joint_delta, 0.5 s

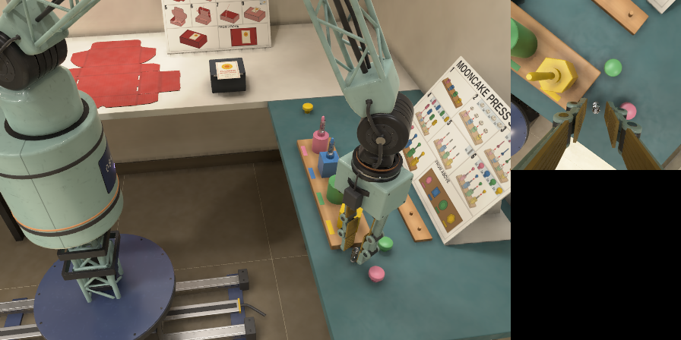R joints 29 49 102 0 29 -59, 720 -381 850, 1 0 -100, 50 -87 1, 36. Torso joints 155. Base. Camera 417 -946 1627, 10 73 -67, 99 -14 0

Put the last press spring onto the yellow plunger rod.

R500497500500503500472 B500500500
